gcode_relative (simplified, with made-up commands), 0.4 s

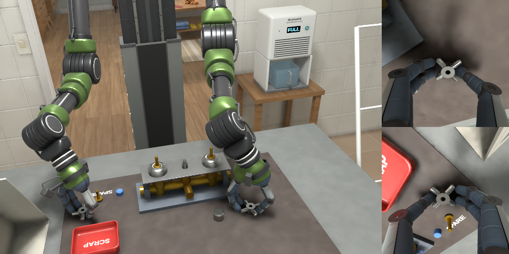R 597 -291 31, -2 -1 -100, -71 -71 2, 37, tips 0 -27 145, 12 27 146, -12 26 147. L 698 142 30, -2 -2 -100, 57 82 -2, 36, tips 0 27 145, 12 -27 147, -12 -26 146. Base. Camera 1346 -131 693, -84 17 -51, 22 98 -4

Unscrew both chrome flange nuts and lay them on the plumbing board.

T1 G91 G1 X0.0 Y0.0 Z0.0 A0.0 B0.0 C0.0 S48.4
T1 M100 (thumb) 0.0 -2.0 0.0
T1 M100 (index) 0.0 2.0 0.0
T1 M100 (middle) 0.0 2.5 0.0
T2 G91 G1 X0.0 Y0.0 Z0.0 A0.0 B0.0 C0.0 S48.2
T2 M100 (thumb) 0.0 2.7 0.0
T2 M100 (index) 0.0 -2.1 0.0
T2 M100 (middle) 0.0 -2.4 0.0
